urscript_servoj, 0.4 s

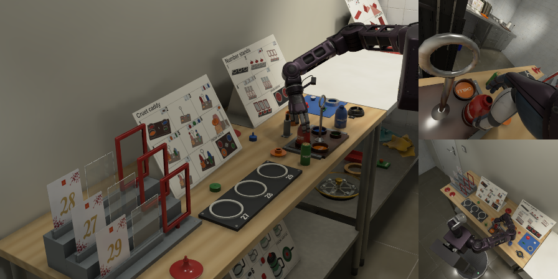R joints 81 39 -109 78 129 -67 -87, 442 -130 88, -15 -6 -99, -40 91 1, 61, tips 13 3 105, 20 76 105, 5 76 105, -9 34 54, -18 34 49. Torso joints 764. Base. Camera -6 1710 926, 37 -82 -43, -92 -40 -2
servoj([1.4087, 0.6792, -1.8945, 1.3668, 2.2576, -1.1765, -1.5223])
rq_move(63)
set_thumb([0.013, 0.003, 0.105])
set_index([0.020, 0.076, 0.105])
set_middle([0.005, 0.076, 0.105])
set_ring([-0.009, 0.034, 0.054])
set_little([-0.018, 0.034, 0.049])
set_torso([0.764])
set_base([0.000, 0.000, 0.0000])

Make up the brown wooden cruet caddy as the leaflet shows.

servoj([1.5762, 0.8001, -1.9095, 1.5255, 2.2897, -1.1842, -1.4072])
set_thumb([0.013, 0.002, 0.105])
set_ring([-0.009, 0.034, 0.055])
set_little([-0.018, 0.033, 0.050])
set_torso([0.761])
set_base([0.000, 0.000, 0.0001])
